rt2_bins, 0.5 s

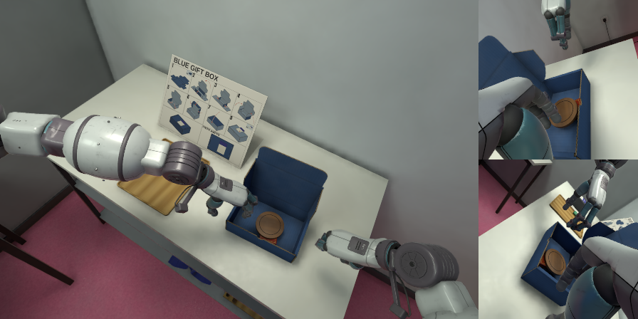R 634 -228 148, 25 2 -97, -3 100 1, 23, tips 21 28 153, 23 89 154, 8 54 93. L 582 80 132, 2 -1 -100, -56 83 -2, 72, tips 21 -12 153, 30 -104 155, 6 -105 154. Camera 264 -98 883, 53 28 -80, 54 -84 7

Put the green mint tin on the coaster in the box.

0 128 128 128 128 128 128 205 128 128 128 128 128 128 128 128 128 135 216 128 128 128 174 96 128 130 128 128 127 128 128 127 128
